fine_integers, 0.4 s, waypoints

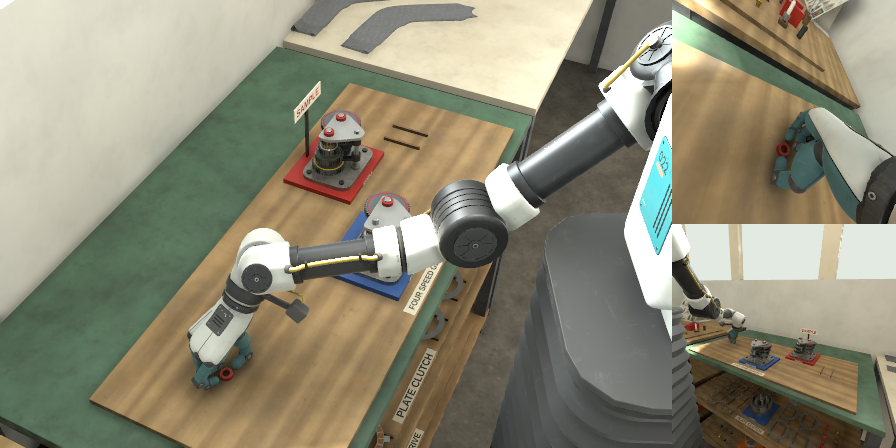R 612 -73 10, 0 0 -100, 70 71 0, 16, tips 17 25 106, 17 69 108, 6 43 74, -10 40 66, -21 39 59. Camera 420 648 1074, 2 -71 -70, -100 -3 1
61228,-7284,1036,11936,29040,59,1647,1668,2464,10608,1703,6880,10751,642,4341,7422,-972,4009,6596,-2131,3865,5921

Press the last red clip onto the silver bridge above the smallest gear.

61209,-7253,732,12011,29018,104,1722,1637,2457,10647,1692,6870,10752,643,4343,7433,-979,4020,6523,-2103,3869,5931
